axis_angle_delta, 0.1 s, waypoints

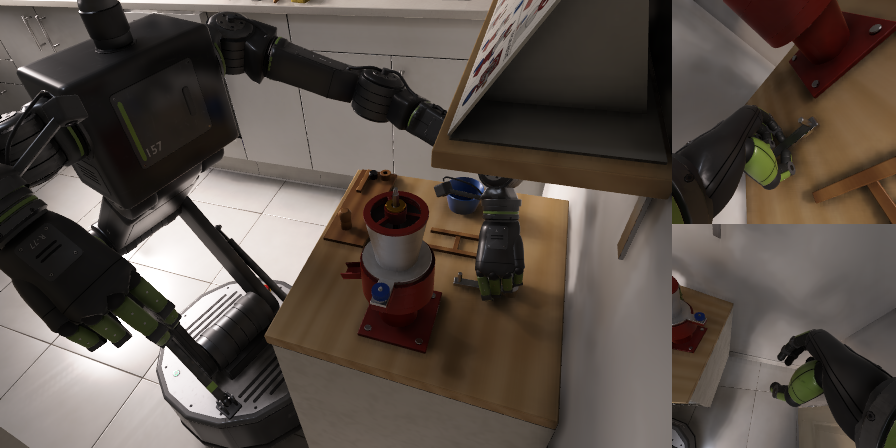R 465 -285 324, -1 18 -98, 100 1 0, 36, tips 15 21 124, 24 72 125, 6 72 125, -10 40 66, -22 39 60. L 659 190 -2, 18 2 -98, -31 95 -3, 4, tips 17 -31 107, 18 -58 108, 6 -44 69, -10 -40 61, -21 -39 55. Base. Camera 817 -362 686, -51 53 -68, 78 61 -10

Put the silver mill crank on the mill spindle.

right position: 0.0 0.0 0.0; rotation: -0.32 -0.38 -0.87 0.5; thumb: 0.0 -0.2 0.0; index: 0.0 0.0 0.0; middle: 0.0 0.0 0.0; ring: 0.0 0.0 0.0; little: 0.1 0.0 -0.1
left position: 0.0 0.0 -0.1; rotation: 0.19 0.41 0.89 0.9; gripper: 0.0; thumb: 0.0 -0.4 -0.3; index: 0.1 0.8 -0.4; middle: 0.0 0.0 0.0; ring: 0.0 0.0 0.0; little: 0.1 0.0 0.0
base: 0.0 0.0 0.0
